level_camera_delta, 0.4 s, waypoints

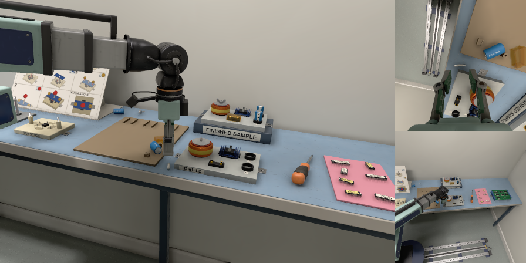R -57 324 679, 0 100 0, -6 0 100, 39. Base. Camera 388, 2 38 93, 100 -6 0

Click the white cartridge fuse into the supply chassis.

R501549499500499500500
